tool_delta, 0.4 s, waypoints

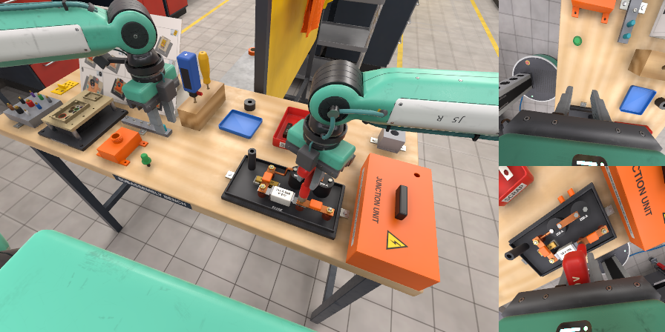R 124 409 303, 0 100 0, 73 0 -68, 21. L -197 373 441, 0 100 -1, 39 0 92, 34. Base. Camera 542, 0 77 64, 100 0 0

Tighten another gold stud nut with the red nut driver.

R501501500500500388479 L500500500 B500500500
